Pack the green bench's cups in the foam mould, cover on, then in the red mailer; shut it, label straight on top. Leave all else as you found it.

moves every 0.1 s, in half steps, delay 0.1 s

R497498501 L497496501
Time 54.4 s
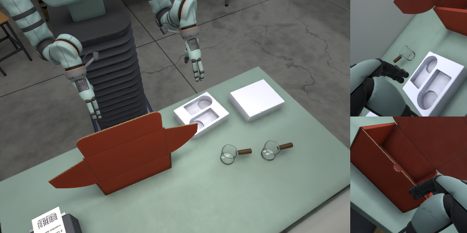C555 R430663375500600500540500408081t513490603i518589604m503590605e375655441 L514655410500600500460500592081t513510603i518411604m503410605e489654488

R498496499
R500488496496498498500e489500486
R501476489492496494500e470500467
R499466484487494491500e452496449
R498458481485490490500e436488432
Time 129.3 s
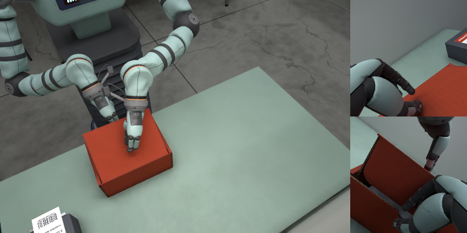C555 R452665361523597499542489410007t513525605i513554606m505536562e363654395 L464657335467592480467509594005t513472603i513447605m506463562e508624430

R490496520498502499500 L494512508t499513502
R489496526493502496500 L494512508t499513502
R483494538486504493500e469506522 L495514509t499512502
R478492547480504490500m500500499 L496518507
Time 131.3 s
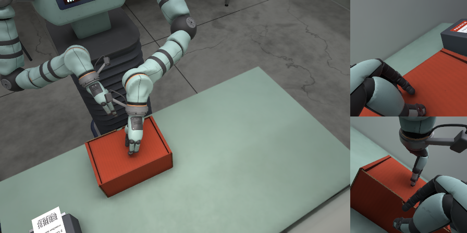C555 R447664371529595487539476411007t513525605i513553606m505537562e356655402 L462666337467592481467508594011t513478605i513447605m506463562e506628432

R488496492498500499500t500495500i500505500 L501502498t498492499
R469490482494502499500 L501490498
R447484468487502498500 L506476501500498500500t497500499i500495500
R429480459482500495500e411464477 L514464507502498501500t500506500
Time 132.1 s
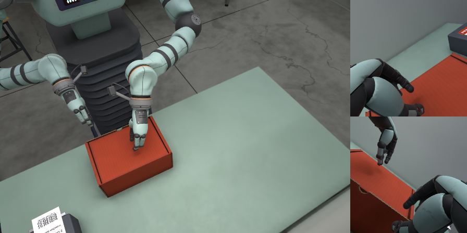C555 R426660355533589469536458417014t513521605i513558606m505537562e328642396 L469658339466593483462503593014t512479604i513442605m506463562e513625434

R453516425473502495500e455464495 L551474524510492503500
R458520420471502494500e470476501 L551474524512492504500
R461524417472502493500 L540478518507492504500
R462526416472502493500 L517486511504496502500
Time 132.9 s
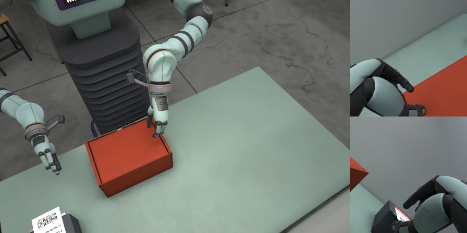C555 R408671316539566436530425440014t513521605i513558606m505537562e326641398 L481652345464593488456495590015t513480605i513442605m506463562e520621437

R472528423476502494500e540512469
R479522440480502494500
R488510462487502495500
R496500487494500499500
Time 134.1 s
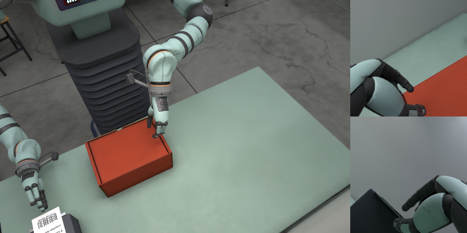C555 R405677295541553425526415454006t513526605i513552606m505537562e337641386 L481652344464593488456494590015t513480605i513442605m506463562e520621437

R510494485t500505500i501493500
R505496494t500505500i501493499
Rt500505500
Rt500506499i500498499
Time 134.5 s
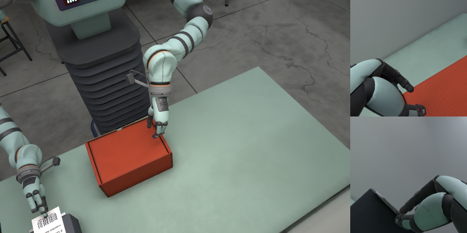C555 R406677292541553425526415454000t513531605i514545606m505537562e339641385 L481652344464593488456495590015t513480605i513442605m506463562e520621437

Rt500504498i500495498
Rt500507497i501490497m500500498
R502498501t501510496i503485495m500500497
hold
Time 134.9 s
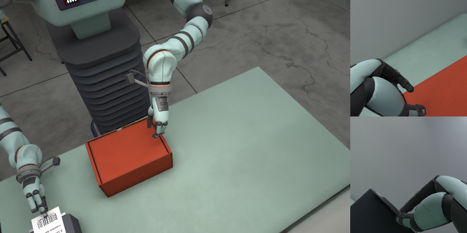C555 R406677292541553425526415454000t513532604i514544606m505537561e339641384 L481652344464593488456494590015t513480605i513442605m506463562e520621437

R501490503t501511496i501488495m500500497
R504482505
R507468508498500499500t499513496m500500497
R512454515495500497500t500512496
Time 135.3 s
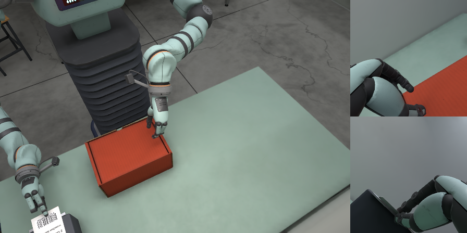C555 R406675291540553425525415454000t514533604i517542605m505537558e338641385 L481652344464593488456494590015t513480605i513442605m506463562e520621437

R515442523491502495500t500509497m500500498 L500496504
R519438528489502495500t501508497m500500498
R528440532488502494500
R536446539488502494500t502508497i500489495m500500498
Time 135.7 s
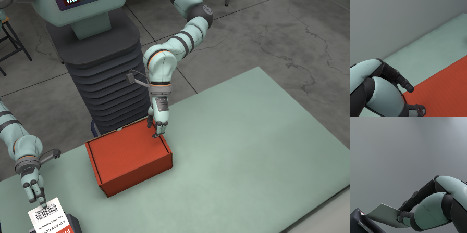C555 R410663296541546422522411459000t513535604i517542605m505537555e337643390 L481652345464593488456495590015t513480605i513442605m506463562e520621437

R545454548489502495500
R553460559489502495500
R557464565489502495500
R560468567491500495500
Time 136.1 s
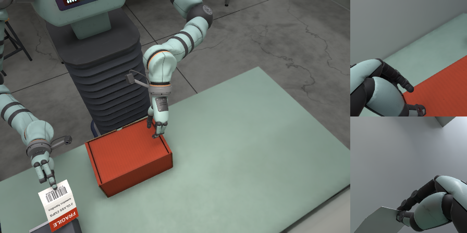C555 R420654307541539417517408466000t514535604i519542605m505537554e341649397 L481652344464593488456494590015t513480605i513442605m506463562e520621437

R562472568493500496500t502508497i497488495m500501499
R562476568493500496500
R560482567495500497500
R559488564496500498500
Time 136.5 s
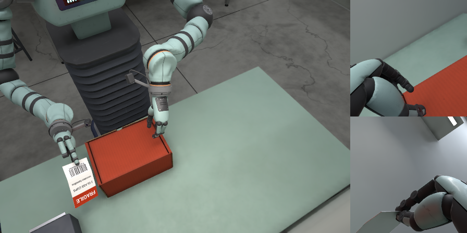C555 R434648321542533415515406470000t514535604i521540605m505538553e350655404 L481652344464593488456494590015t513480605i513442605m506463562e520621437

R559492564496500498500t503509497
R558498563
R556504562
R556508562
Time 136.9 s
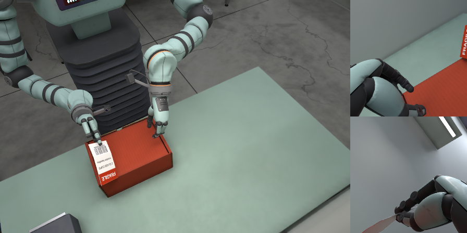C555 R447648334542531415514405472000t514535604i521539605m505538553e359658411 L481652344464593488456494590015t513480605i513442605m506463562e520621437

R551508555e531502505
R538506544e522500493
R524504528t500508498i494495498m500500501
R510500512
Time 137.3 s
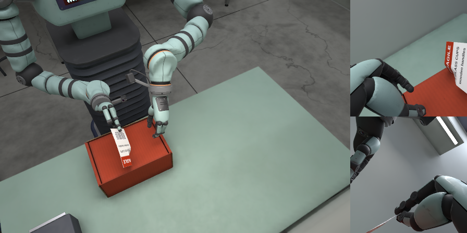C555 R457650345542531415514405472000t513535604i521539604m505538553e365659412 L482652345464592488456495590015t513480605i513442605m506463562e520621437

Rt501506498i496496498m500499502
Rt505511497i501488495
hold
Rt506510497m500500499
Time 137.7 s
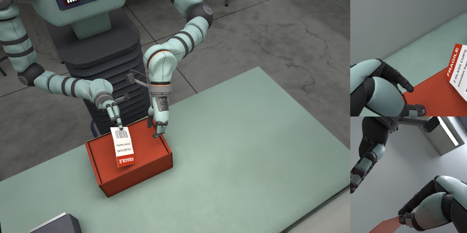C555 R458650346542531415514405472000t508536604i515540605m505537554e365659412 L481652344464592488456495590015t513480605i513442605m506463562e520621437

Rt504500501i498502501
R498496504m500500503
Rm500499505
Rt505511496i501488495m500500504
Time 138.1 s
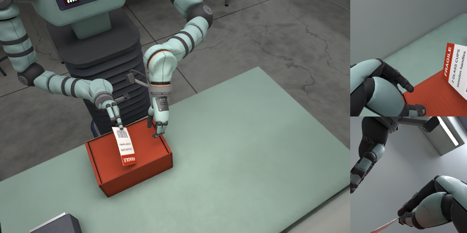C555 R458650346542531415514405472000t508535605i515541605m505537555e365659412 L482652344464592488456494590015t513480605i513442605m506463562e520621437

R499498502t505508498i501491497m500500499
hold
R499496502t503500500i496503500m501500500
R499486502498500499500m500500503
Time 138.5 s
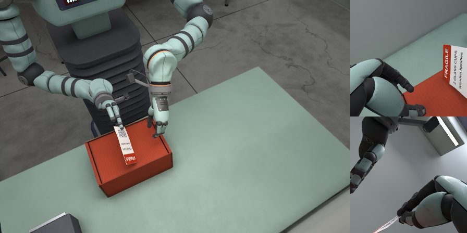C555 R458650346542531415514405472000t507536604i514540605m505537556e365659412 L481652344464592488456495590015t513480605i513442605m506463562e520621437

R499478502t505504499i500499499m500500504e497496487
R499474502t505505499i501493498m500500502e496496482
R499476502e497496485
R499486502m500500498e498498490
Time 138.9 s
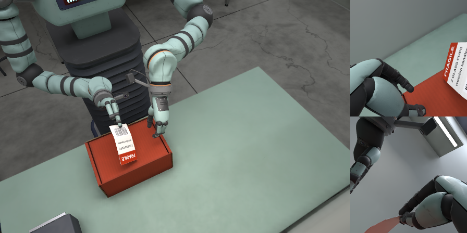C555 R458646346542531415514405473000t508536604i514541605m505537560e364658410 L481652344464592488456495590015t513480605i513442605m506463562e520621437

R499492502
Ri501495498
Ri501496499
R499498502501500498500t506505499
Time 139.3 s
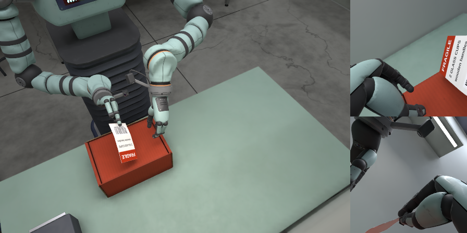C555 R458645346542531415514405473000t507535604i515539604m505537558e364658409 L481652344464592488456494590015t513480605i513442605m506463562e520621437

R499500502505504489500t505505499m500500501
R499500502510510476500
R501502503516516463500
R501504503522520453500
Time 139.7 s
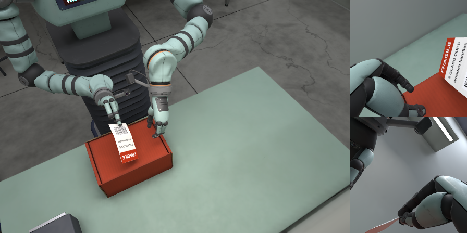C555 R458645346542530414500406467000t508535604i515540605m505537558e370659414 L481652344464593488456494590015t513480605i513442605m506463562e520621437

R501504503524522449500
R502504505524522449500e557496525
R500504504522522448500e548492502
R499504502521520450500e547490497
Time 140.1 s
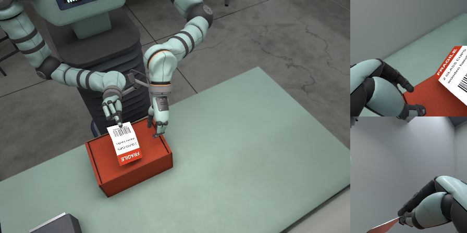C555 R458647346539529413459421455000t508535604i515540605m505537559e382659420 L482652345464592488456495590015t513480605i513442605m506463562e520621437

R500502500518516460500e538492499
R501500503515514471500e530494499
R499498502508508484500
hold
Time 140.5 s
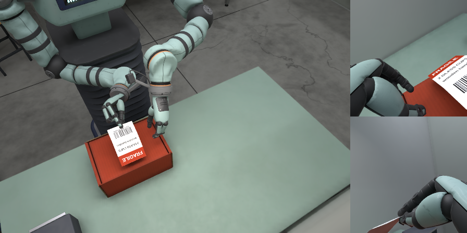C555 R459648346537530412435441453000t508535604i515540605m505537559e388657420 L482652345464592488456494590015t513480605i513442605m506463562e520621437

hold
R496508503503502499500
R495516504504504497500e502498496
R495520506504504500500e496500489
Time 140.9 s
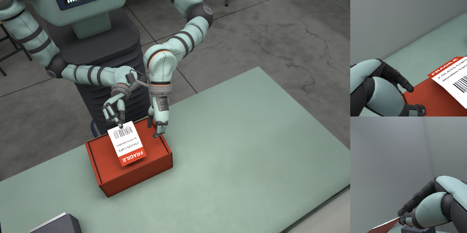C555 R458649347537530412433443452000t508535604i515540605m505537559e388657420 L482652345464592488456495590015t513480605i513442605m506463562e520621437

R494524508506502501500e493500487 L496498500
R493526510510500503500e490502488 L485504495
R493526510511500505500e490502488 L471510487
R493524510511500505500e492502489 L454518481
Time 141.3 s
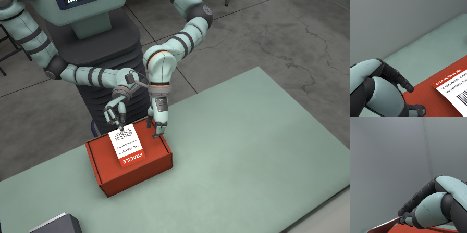C555 R457656348535536413433444450000t508535604i515540605m505537559e386658418 L480653343464592488456494590015t513480605i513442605m506463562e518622436

R493522510511500505500e492500489 L441522475
R495522511511500505500e495500493 L439526474
R495520509509500505500e497500496 L445530476
R496512507505500503500e498500499 L461532485
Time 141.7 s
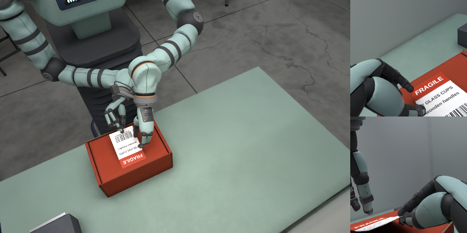C555 R456661350533544416436446446000t508535604i515540605m505537559e385658417 L468659338464593488456494590015t513480605i513442605m506463562e508624429

R498502504 L476532490
L488528496
L496518503
L500508504
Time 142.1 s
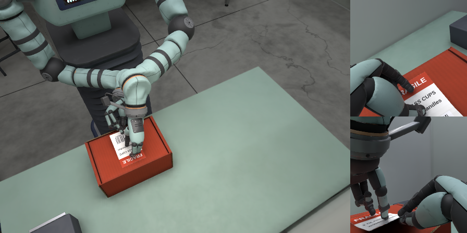C555 R456663350533545417436446445000t508535604i515540605m505537559e384658416 L463666335464592488456495590015t513480605i513442605m506463562e504625428

hold
hold
R497496501t503502499i500498499 Lt499500499
R496496500t500499500i500499500e495500488
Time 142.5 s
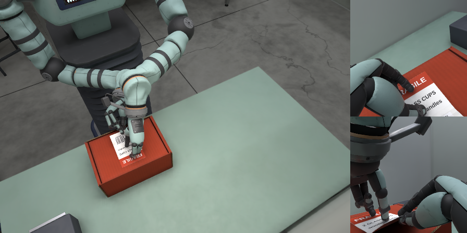C555 R456663350533545417436446445000t508535604i515540605m505537559e384658416 L463666336464592487456495590015t513480605i513442605m506463562e504625428

R494498499i500501500 Li499499500
R492498498t500499500i500502501
R492500498t501499500i500503501 Lt500498500i500502500
R492500498t500498500i500504501 Lt500493499i500506499m500500498
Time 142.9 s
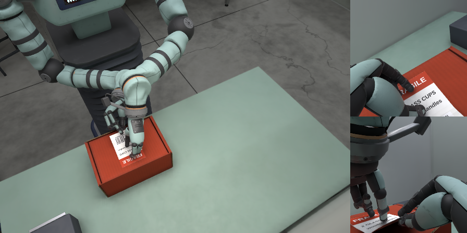C555 R455663350533545417436446445000t508532605i515541605m505537559e383658415 L463666336464592487456495590015t512480604i513441605m506463562e504626428

Rt502494499i499509500m500500501 Lt501489498i501511498m500500497
Rt503492499i498511500m500500503 Lt501489497i501512497
Rt504492499i498509500 Lt500506501i499495501m499500502
Rt505492499 Lt499511503i498489503m499500502
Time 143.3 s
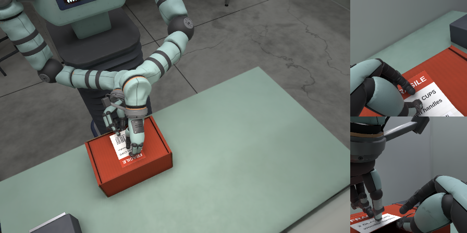C555 R454663350533545417436446445004t510527604i514550605m505537560e383658415 L463667336464592488456495590000t514470602i514451603m506463559e504626428

Rm500500501 Lt499514503i498488503
R502496505t505494500 L501504503t499512502i498489502m500500501
R502496510 L503508504i498489502
R499498515t504495501 L503508504t498508501i498488502
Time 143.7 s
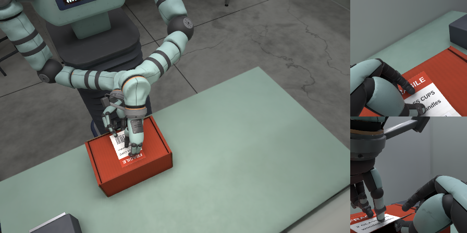C555 R454664349533545417436446445008t512524603i513553605m505537562e382658415 L463666336464592488456495590012t514479604i513447604m505463562e504626428

R498498517t504496502 Li498488502
R499496515 Li498487502
Li498486501
Rt503498501 Lt497504500i498485501
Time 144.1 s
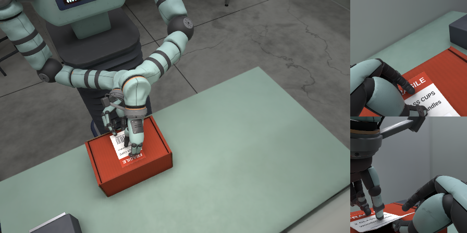C555 R453664351533545417436446445010t514522604i513553605m505537562e382658416 L463666336464592488456495590015t514482605i513446605m505463562e504626428

Rt502499501 Lt497503500i498485501
Li498486501
R498496508t499503500 Lt497502500i498486501
R495496509t498504499
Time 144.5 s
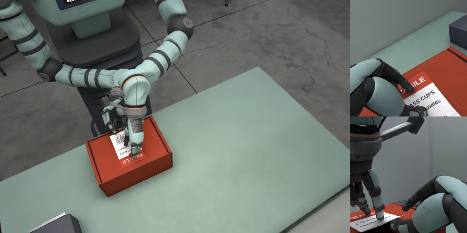C555 R453663352533545417436446445011t516521605i513553605m505537562e382658417 L463666336464592487456495590018t513482605i513442605m505463562e504626428

R494496512t497504499 Lt497501500
R494494512
R495496509t499501500 Lt497500500
hold
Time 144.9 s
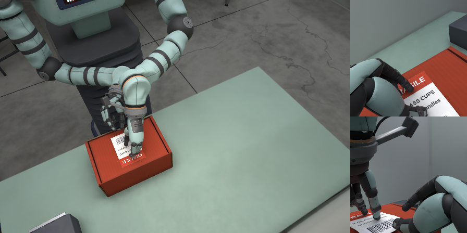C555 R452663355533545417436446445007t513525604i513553605m505537562e380659419 L463666336464592487456495590018t513482605i513441605m505463562e504626428

Lt497499500
hold
Li497488502
Lt496498499
R502498496 Lt497498499
R503500495 Lt500498500
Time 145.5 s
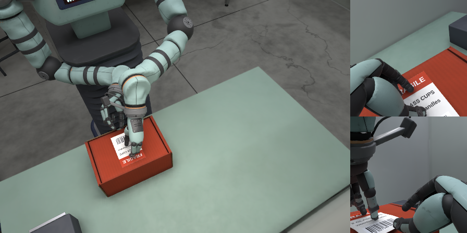C555 R452663355533545417436446445007t513525605i513553605m505537562e380659419 L463666336464592487456496590016t510481604i513441606m505463562e504626428

Lt502500500
Lt503500500
Li497487500
hold
R493494505499498502500t500495500i500505500 L503506499499500497500t500502500i497485499
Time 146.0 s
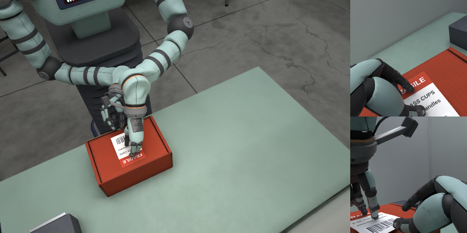C555 R452663355533545417436446445007t513525605i513553605m505537562e380659418 L463666336464592487456496590015t513480604i513442606m505463562e504626428

R481484520497494510500t500489500i500511500 L503496499492500494500i498485499
R469478522495490515500t500484500i500516500 L502494501484500492500i498486499
R457476514491486522500t500482500i500518500e432502474 L498496504479500492500i500496499e508510515
R448472505488480528500t500481500i500518500 L497500505484500492500i501508500
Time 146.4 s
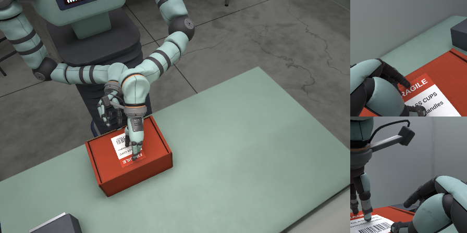C555 R447660358534546418444440443025t513513605i513566606m505537562e370660417 L464666335468592479456506590024t512482604i510427605m505463562e505628431

R441472492485476533500t500485500i500514500 L498502504i502512500
R438474482485476539500 L499502502
R436474476485474539500e396456427
R438474477485474539500e395442424 L498496504
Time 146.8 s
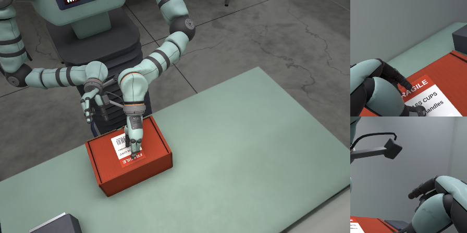C555 R434655356536547420474422443051t513496605i513583606m505537562e347654403 L463666336471592474457511589018t512481604i512438605m505463562e505628432

R438474477485474539500e398428428 L495486509t500502501
R438474477485474539500 L489482521i500501500
R437472479482474540500 L481488542
R451478486486480531500 L479498545t500499500
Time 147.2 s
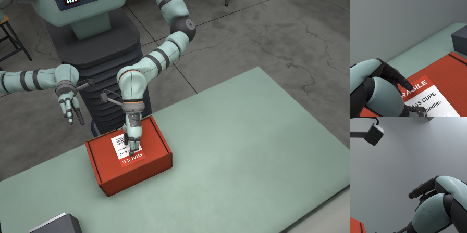C555 R420649351538549422510414450052t513496605i513583606m505537562e325635389 L462664339471592474456511589020t512483605i513438605m505463562e506631434

R477488497495490515500 L487508529
L497512514
L502510505
L501506503
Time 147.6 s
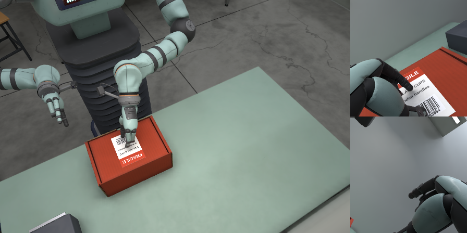C555 R415648350538550423523414455052t513496605i513583606m505537562e321629387 L459666344471592474456511589019t512482605i513439605m505463562e506633437

hold
hold
Lt500501500
hold
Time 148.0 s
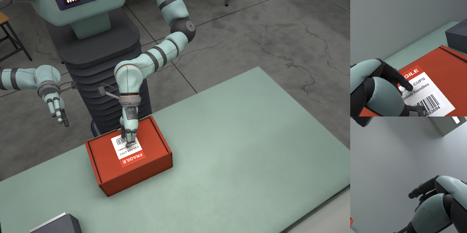C555 R416648349538550422522414455052t513496605i513583606m505537562e321629387 L459666344471592474457511589018t513481604i513439605m505463562e506633437

L502502501
Lt500501500
R501496503
hold
hold
Lt500501500
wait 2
L499492502t499501500
L499480502t499506500i500497500
L503466504t499510500i500491500
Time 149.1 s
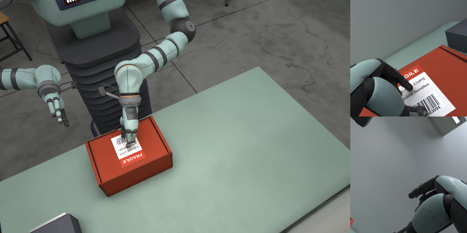C555 R416648349538550422522414455052t513496605i513583606m505537562e321629387 L459665344471592475457511589019t513482604i513439605m505463562e506633436

L510458512t500514500i500486500e516486499
L528456532t500516500i500483500e536488518
L549458554t500513500i500487500e553494541
L562462568t500508500e562496554
